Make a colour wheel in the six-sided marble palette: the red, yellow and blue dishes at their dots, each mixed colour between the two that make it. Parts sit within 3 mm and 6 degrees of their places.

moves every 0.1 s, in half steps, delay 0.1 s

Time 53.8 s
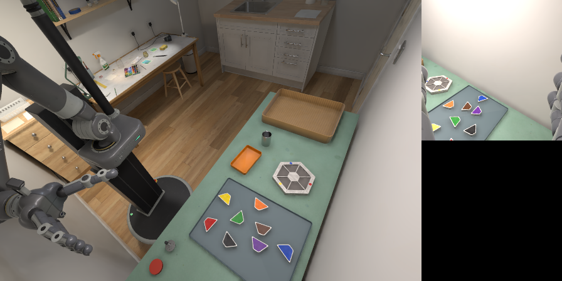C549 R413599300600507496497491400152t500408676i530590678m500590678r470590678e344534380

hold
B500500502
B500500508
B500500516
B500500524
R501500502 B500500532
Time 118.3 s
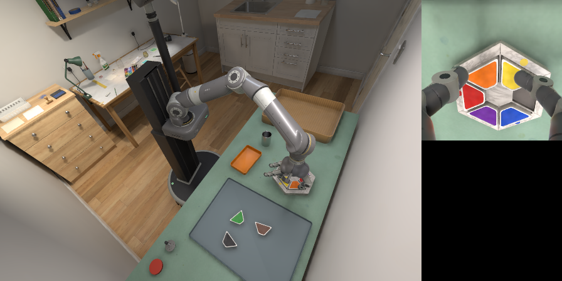C549 R564715362506599492423510563056t500459676i530619662m500539678r470623659e515626451

R408488457483512486500i500503497
R409492459488512491500i500503497
R408494457492512498500i500506494
R410498456496514509500
R411500455501514518500
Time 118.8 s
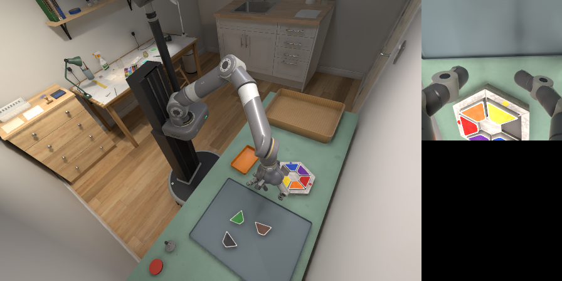C549 R538712350512597479432523569056t500459676i530618663m500539678r470623659e508612455

R413506454502514524500
R413510454502514529500
R417514457500514530500
R417518457499512528500
R420526460501510522500
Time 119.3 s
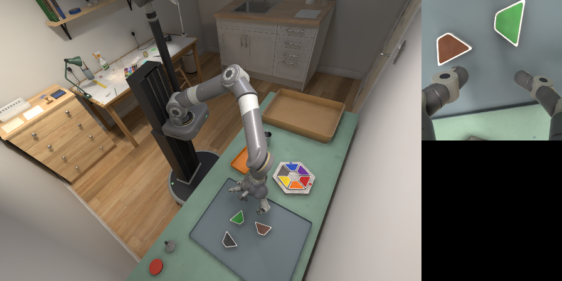C549 R514715338486597480438507578056t500459676i530619662m500539678r470623659e511620447

R431534467500508516500
R455536477499504510500
R475532489498502505500
R489518497
R497504499
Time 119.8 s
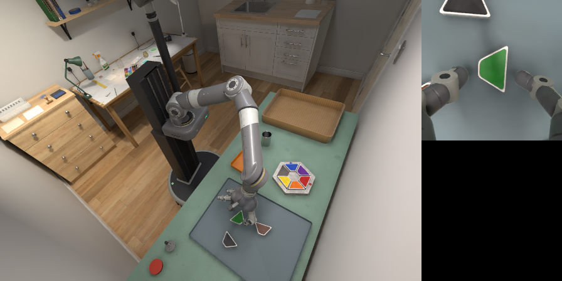C549 R500723331475595482442500581056t500459676i530619662m500539678r470623659e512629438

hold
hold
R500522500
R498542501501502502500
R498542501
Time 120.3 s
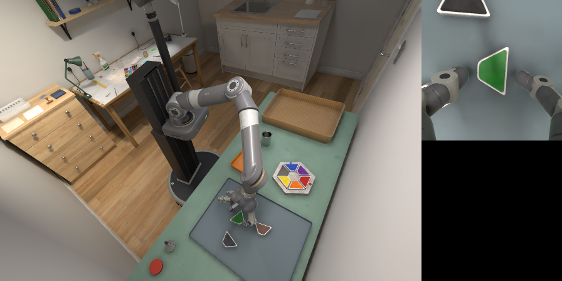C549 R500727331475595482442500581056t500459676i530619662m500539678r470623659e513631438

R500530500
R500520500
R502516499t500504500m500496500r500502498
R500512500t500507500m500494500
R500508500t500503499i500504496m500495499r500501499
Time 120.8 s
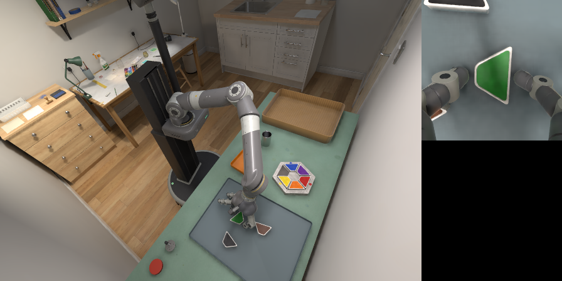C549 R500734331474595482442500582054t500460676i530619662m500537678r470622659e514635436

R500504500t500503500i500506495m500498500r500502498
Rt500505500m500496500r500503497
Rm500501501
hold
Rt500501500m500498500r500503497
